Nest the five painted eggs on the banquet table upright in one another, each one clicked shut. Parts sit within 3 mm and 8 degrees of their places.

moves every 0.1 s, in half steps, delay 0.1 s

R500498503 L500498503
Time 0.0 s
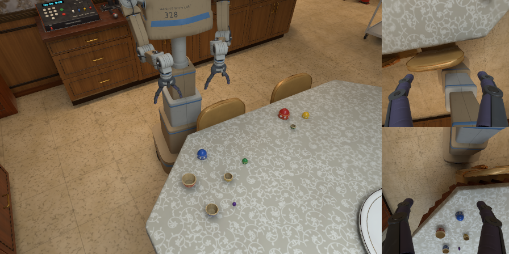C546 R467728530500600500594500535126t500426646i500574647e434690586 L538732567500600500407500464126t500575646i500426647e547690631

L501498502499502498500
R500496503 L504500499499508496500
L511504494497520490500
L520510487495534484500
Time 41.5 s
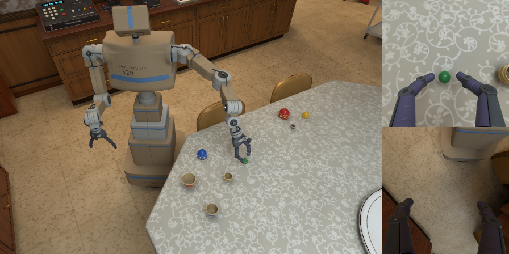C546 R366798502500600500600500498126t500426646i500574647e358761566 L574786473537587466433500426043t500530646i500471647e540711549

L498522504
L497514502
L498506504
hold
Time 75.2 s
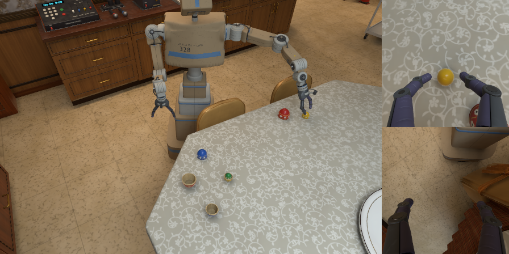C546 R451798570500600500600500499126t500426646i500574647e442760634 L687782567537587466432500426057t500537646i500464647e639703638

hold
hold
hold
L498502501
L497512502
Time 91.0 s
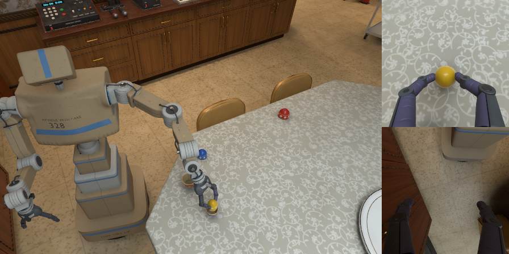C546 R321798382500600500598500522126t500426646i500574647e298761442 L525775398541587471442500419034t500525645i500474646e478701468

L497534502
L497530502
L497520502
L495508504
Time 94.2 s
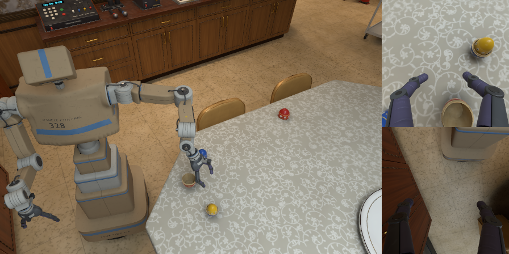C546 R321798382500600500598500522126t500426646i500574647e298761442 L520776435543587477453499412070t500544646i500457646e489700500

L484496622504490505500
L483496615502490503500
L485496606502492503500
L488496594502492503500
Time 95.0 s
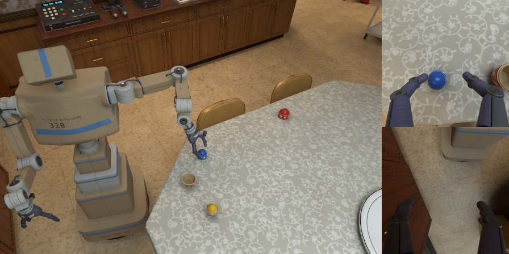C546 R321798382500600500598500522126t500426646i500574647e298761442 L514776478541590484464500407070t500544646i500457646e483698539

L494516532501498502500
L496518518
L498516507
hold
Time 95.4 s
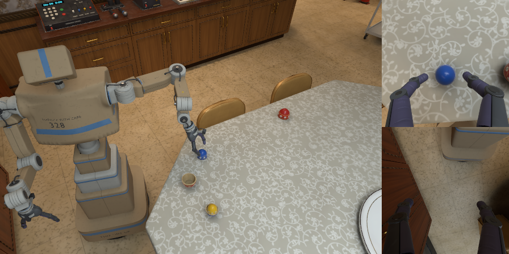C546 R321798382500600500598500522126t500426646i500574647e298760442 L514780484541590485466500406070t500544646i500457646e480698545

L498500501
hold
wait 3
L497496500
L499496498
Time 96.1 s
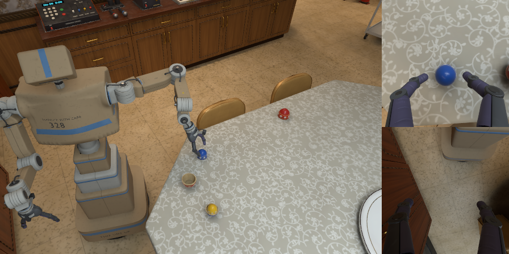C546 R321798382500600500598500522126t500426646i500574647e298760442 L514781484541590485466500406070t500544646i500457646e480698544

L499496498
hold
hold
L498506501
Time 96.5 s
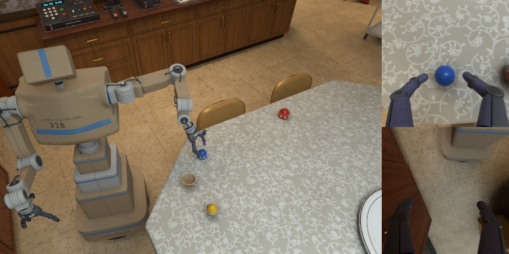C546 R321798382500600500598500522126t500426646i500574647e298760442 L514781484541590485466500406070t500544646i500457646e480698544

L498518501
L498530501
L498536501
L498530501
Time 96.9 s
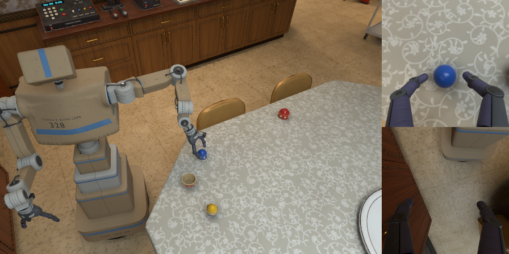C546 R321798382500600500598500522126t500426646i500574647e298760442 L514787484541590485466500406070t500544646i500457646e481698543

L498520501
L498510501
hold
hold
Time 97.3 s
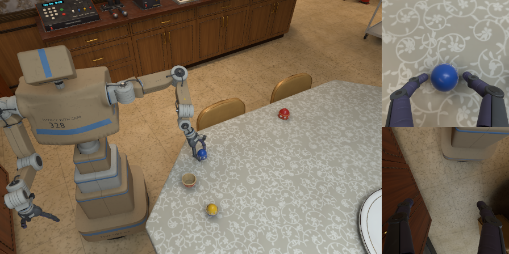C546 R321798382500600500598500522126t500426646i500574647e298760442 L514791484541590485466500406070t500544646i500457646e482699541

hold
Lt500495500i500505500
hold
Lt500495500i500505500
Lt500495500i500505500
Lt500495500i500505500
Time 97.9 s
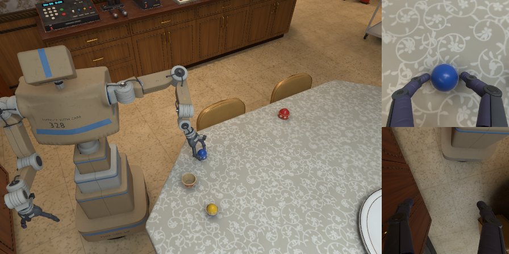C546 R321798382500600500598500522126t500426646i500574647e298760442 L514791484541590485466500406061t500539646i500461646e482699541

Lt500495500i500505500
Lt500495500i500505500
Lt500496499i500506499
Lt500487497i500520496
Lt500478494i500533490
L498494501t500475493i500536488
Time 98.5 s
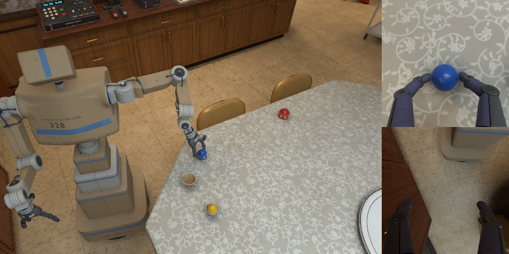C546 R321798382500600500598500522126t500426646i500574647e298760442 L514791484541590485466500406052t500534646i500465646e482699541

L498488501t500474492i500536487e500504503
L499476498t500474492i500536487e495506504
L497458492499502498500
L499444476499506498500
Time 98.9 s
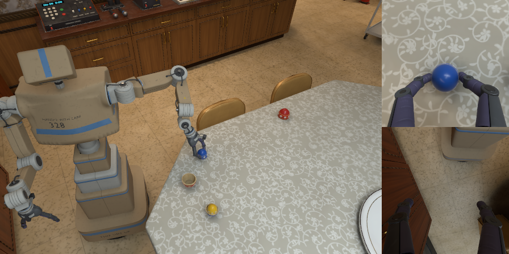C546 R321798382500600500598500522126t500426646i500574647e298760442 L515789483541590485465500406049t500533646i500467646e481699542

L501436452500508500500
L502442426501510502500
L503456408502510499500
L504470402502510499500
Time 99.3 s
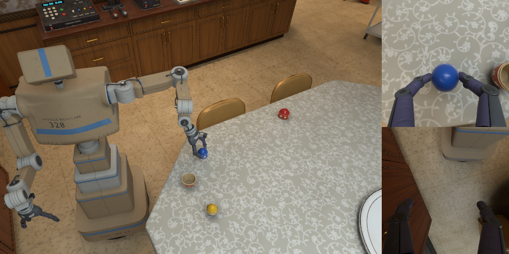C546 R321798382500600500598500522126t500426646i500574647e298760442 L515777473540590482460500408049t500533646i500467646e484698536

L503476398500510500500
L503480398499510498500
L502480396499510498500
L502480399499510498500
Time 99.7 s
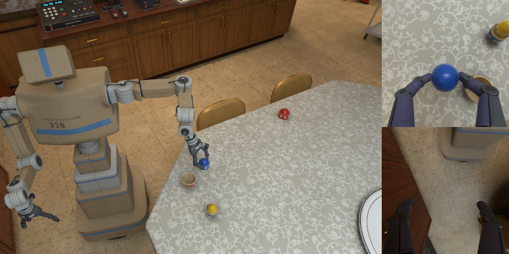C546 R321798382500600500598500522126t500426646i500574647e298760442 L516772450539590480453500412049t500533646i500467646e489699516

L503480400499510498500
L505480406499510498500e492494413
L504482415499510498500e487490420
L502486426499508498500
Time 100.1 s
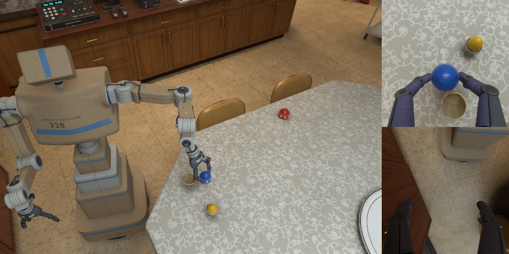C546 R321798382500600500598500522126t500426646i500574647e298760442 L518769428537590477447500415049t500532646i500467646e489698496

L501492434499508498500
L502500446
L502512463
L502516479499502498500
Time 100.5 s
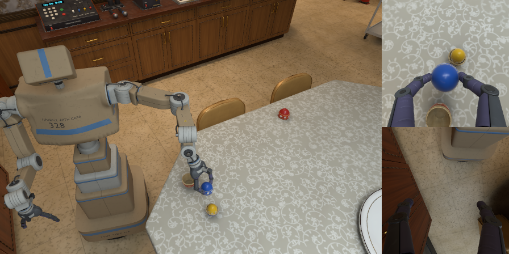C546 R321798382500600500598500522126t500426646i500574647e298760442 L519768413536590475442500418049t500533646i500467646e485697483

L500516490
L499512498
hold
hold
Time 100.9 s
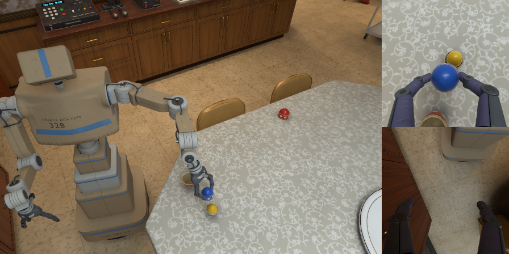C546 R321798382500600500598500522126t500426646i500574647e298760442 L519772410536590474441500419049t500533646i500467646e484699479

hold
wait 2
L495496504
hold
hold
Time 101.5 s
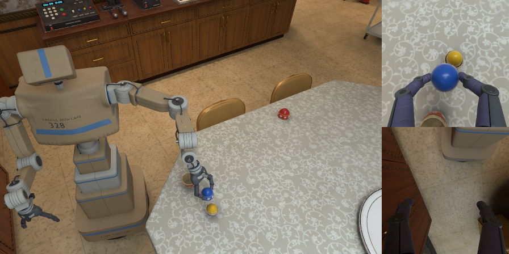C546 R321798382500600500598500522126t500426646i500574647e298760442 L519772410536590474441500419049t500533646i500467646e484699479

hold
L502496496
L504494489
L508494477
L510496467
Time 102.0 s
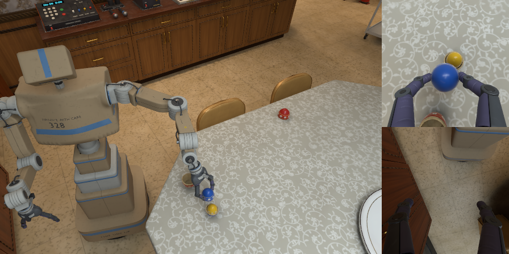C546 R321798382500600500598500522126t500426646i500574647e298760442 L520772408536590474442500419049t500533646i500467646e484699478

L514496465
L514496465
L510504470
L508516477
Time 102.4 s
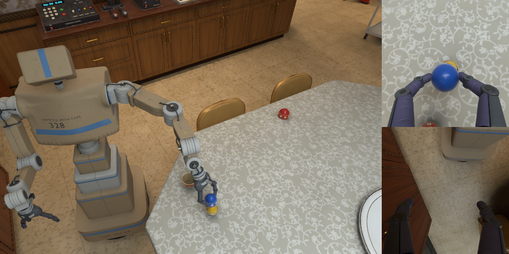C546 R321798382500600500598500522126t500426646i500574647e298760442 L523772401536590475441500419049t500533646i500467646e478699468

L503528488
L500534497
L497528502
L495520504
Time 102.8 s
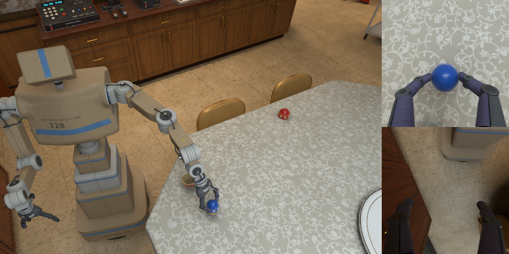C546 R321798382500600500598500522126t500426646i500574647e298760442 L525779397536590475441500419049t500533646i500467646e472703460

L495516504
L495514504
L495512506
L495518506
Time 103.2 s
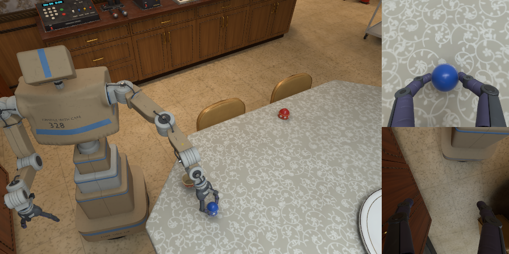C546 R321798382500600500598500522126t500426646i500574647e298760443 L525782396536590474442500419048t500532646i500467646e471706459

L496522505501500502500
L495524506
L496524508
hold
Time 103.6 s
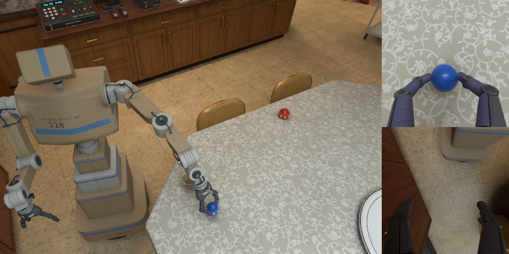C546 R321798382500600500598500522126t500426646i500574647e298760442 L525783396537589474442500419049t500531645i500465646e469707457

hold
L497498510
L496472511
L491442522501492502500
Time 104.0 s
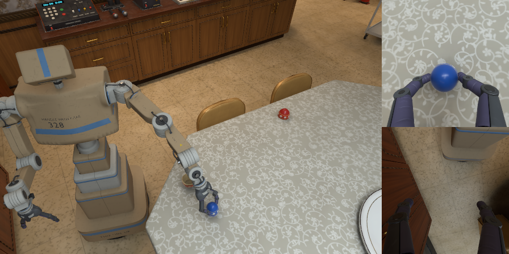C546 R321798382500600500598500522126t500426646i500574647e298760442 L525783396536590474441500419048t500531645i500466646e470706458

L482414539500484500500
L468422561500482500500
L462444579500482500500
L465462584500482500500
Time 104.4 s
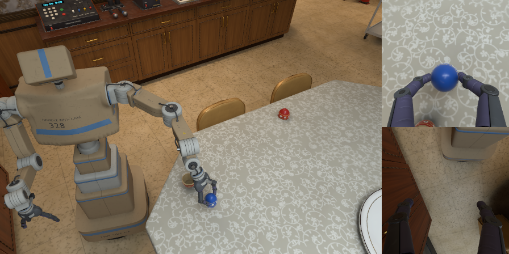C546 R321798382500600500598500522126t500426646i500574647e298760443 L522770404538590478449500414048t500531645i500466646e479698470

L468478577500482500500e524484552
Re500498497 L468488567501484502500e514480539
L468496561501488502500e511484532
L475506546501492502500e507490522
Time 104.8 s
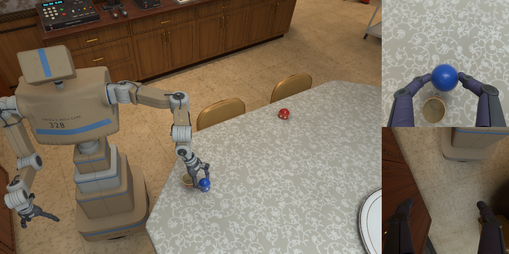C546 R321798382500600500598500522126t500426646i500574647e298760442 L515765420541589482460500408048t500531645i500466646e486695484

L480514533e504494512
L484516519501498502500e501498502
L490514510e499498496
L494508505
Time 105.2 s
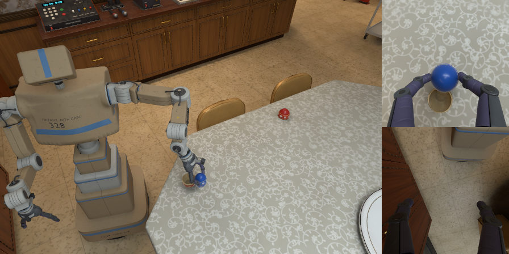C546 R321798382500600500598500522126t500426646i500574647e298760442 L511768427541590484464500407048t500531645i500466646e487694489

hold
hold
hold
L492496506
L486496511
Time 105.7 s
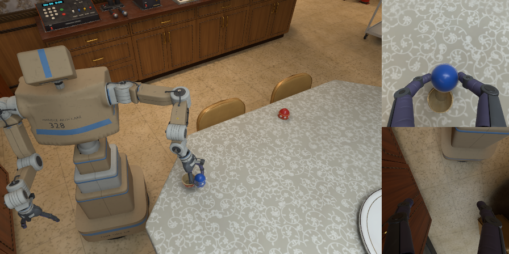C546 R321798382500600500598500522126t500426646i500574647e298761442 L510769427541590484464500407048t500531645i500466646e487693489

L476494518e500488503
L468494524e500482503
L463496528e500488507
L462498529e500492503
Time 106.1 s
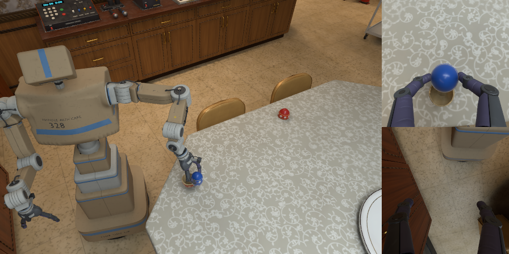C546 R321798382500600500598500522126t500426646i500574647e298760442 L506769431541590484464500407048t500531645i500466646e488691491

L463498528e500492503
L468502524e499494498
L474516519
L484528512
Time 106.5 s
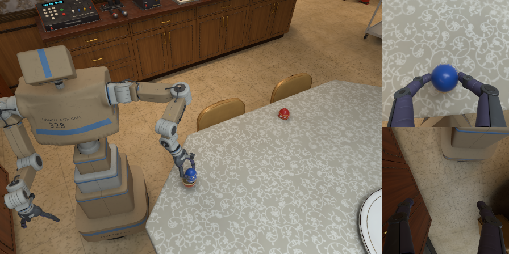C546 R321798382500600500598500522126t500426646i500574647e298760442 L498770436541590484464500407048t500531645i500466646e488690493

L490536507
L497538502
L498532501
L496520501500500500500
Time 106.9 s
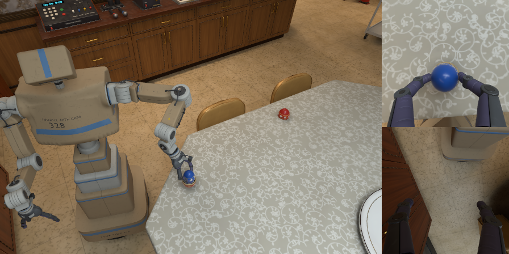C546 R321798382500600500598500522126t500426646i500574647e298760442 L497778437541590484464500407048t500531645i500466646e488693492

L496508501
hold
hold
hold
hold
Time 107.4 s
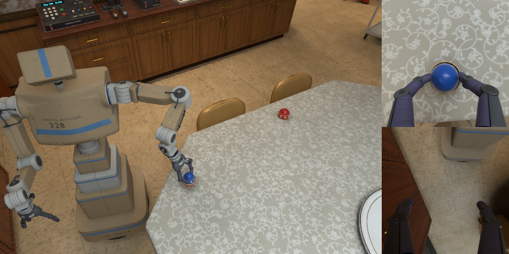C546 R321798382500600500598500522126t500426646i500574647e298760442 L497781437541590484464500407048t500531645i500466646e488694491

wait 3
L497496502500498500500t500480495i500530492
L497496502500496500500t500492498i500512498
L498496501500496500500t500501500i500499500
L498496501499496498500t500503500i500498500
L497490502t500502500i500498500
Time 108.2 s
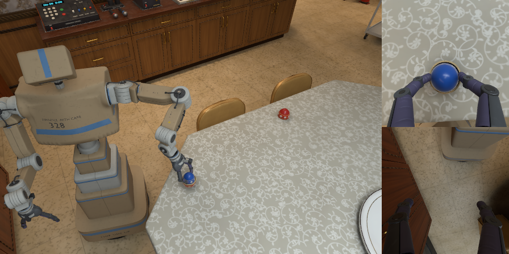C546 R321798382500600500598500522126t500426646i500574647e298760442 L497781437541590485466500406050t500532646i500465646e488694490

L497486502
L498482501t500502500
L498482501i500501500
L498486501
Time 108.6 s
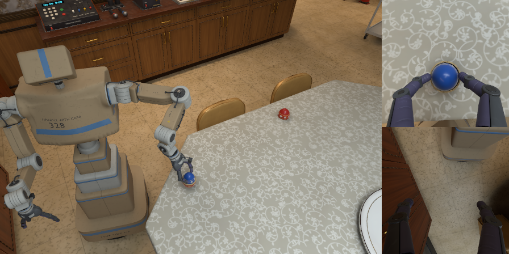C546 R321798382500600500598500522126t500426646i500574647e298760442 L497779437542590485467500406054t500534646i500464646e488693490

Lt500501500i500500501
hold
hold
L505480494499506498500t500512501i500488500
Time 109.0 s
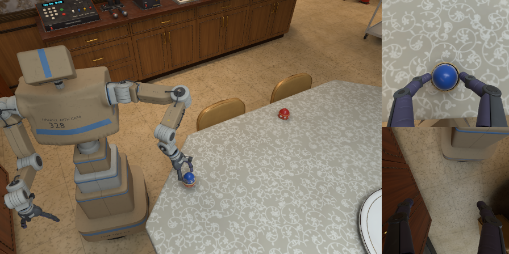C546 R321798382500600500598500522126t500426646i500574647e298760442 L497778437542590485467500406056t500536646i500463647e488693490

L515460484499512496500t500514501i500487500
L527446472498522494500t500512500
L536440465497528492500
L533446468497524492500
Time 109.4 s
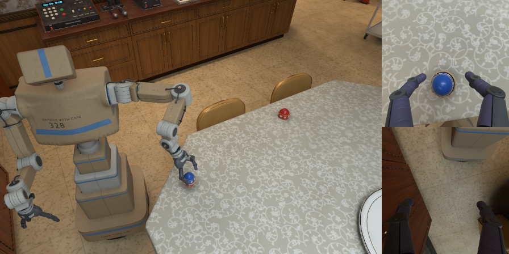C546 R321798382500600500598500522126t500426646i500574647e298760442 L501770432542588479456500410081t500549646i500452647e488691493

L523458478496514495500
L510476487498506497500
L500490497499502498500
hold
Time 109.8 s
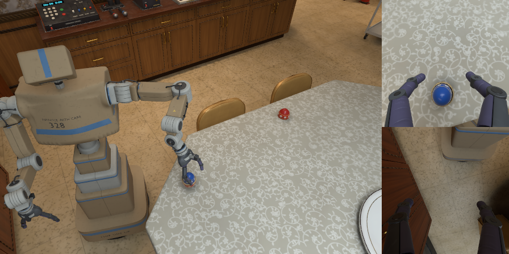C546 R321798382500600500598500522126t500426646i500574647e298760442 L506763428542587474447500415082t500550646i500451647e488690496

hold
hold
B498502500
B494506500
B489510500
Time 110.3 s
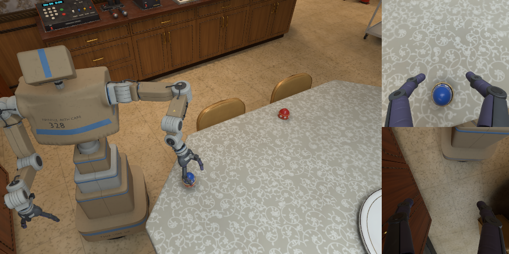C546 R322798382500600500598500522126t500426646i500574647e299760443 L506763428543587474447500415083t500550646i500451647e489690496

B484514500
B480518500
B475522500
B471526500
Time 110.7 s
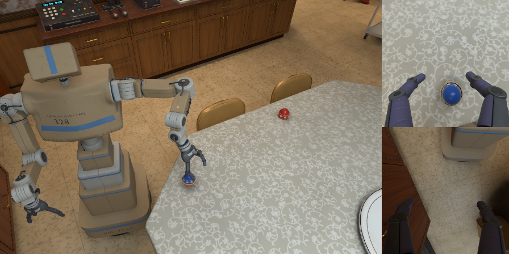C546 R326798390500600500598500522126t500426646i500574647e303760450 L510763436543587474447500415083t500550646i500451647e493690504

B468528500
B464532500
B462535500
B459537500
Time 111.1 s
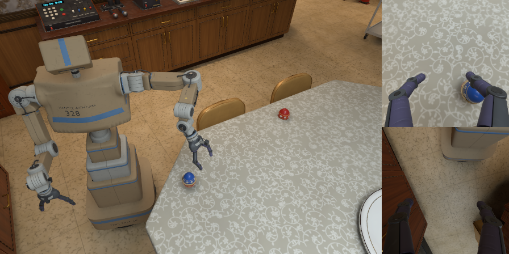C546 R335798406500600500598500522126t500426646i500574647e312760467 L519763452543587474447500415083t500550646i500451647e502690520

B457538500
B454541500
B453543500
B453542500
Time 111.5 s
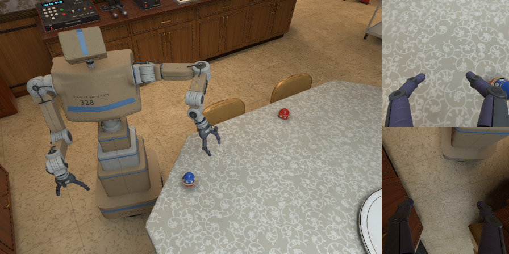C546 R347798429500600500598500522126t500426646i500574647e324760489 L532763474543587474447500415083t500550646i500451647e514690542

B452543500
B453543500
B453542500
B453542500
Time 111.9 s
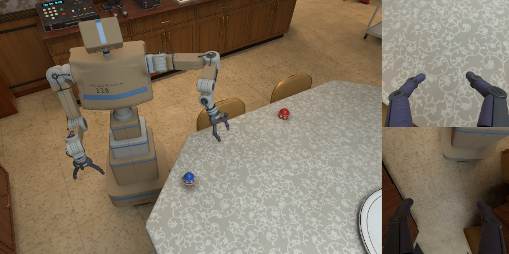C546 R361798453500600500598500522126t500426646i500574647e338760513 L546763499542587473447500415083t500550646i500451647e528690567

B454541500
B456539500
B457538500
B461535501
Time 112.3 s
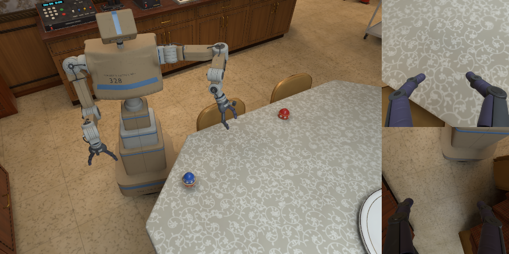C546 R374798477500600500598500522126t500426646i500574647e351760537 L559763522542587474447500415083t500550646i500451647e541690590

B464533500
B467530500
B471526500
B475522500
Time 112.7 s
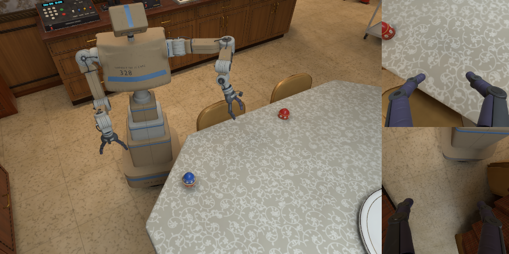C546 R385798496500600500598500522126t500426646i500574647e362760556 L570763542542587474447500415083t500550646i500451647e552690609

B479519500
B483516500
B487512500
B492507500
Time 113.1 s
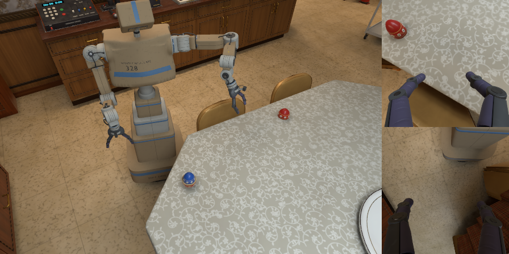C546 R391798507500600500598500522126t500426646i500574647e368760567 L576763553542587473447500415083t500550646i500451647e558690620

B496503500
B498505500
B496513500
B492522500
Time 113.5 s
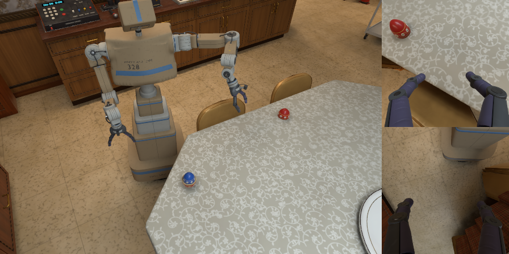C546 R393798510500600500598500522126t500426646i500574647e370760570 L577763555543587474447500415083t500550646i500451647e560690623

B489531500
B486539500
B483545501
B482549501
